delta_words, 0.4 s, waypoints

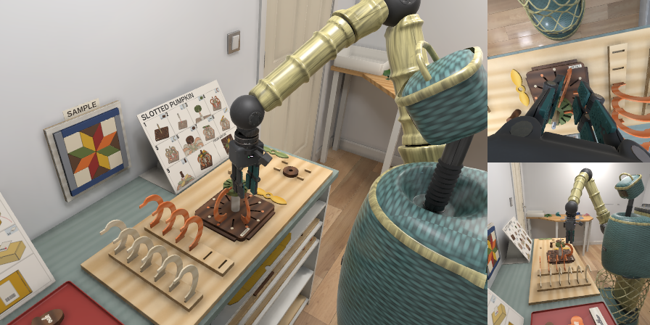R 15 626 838, 0 100 -1, -89 -1 -46, 28. Camera 803, 1 54 84, 100 -2 0

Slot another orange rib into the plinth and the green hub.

R left 42 up 13 near 26 ccw 37 open 1
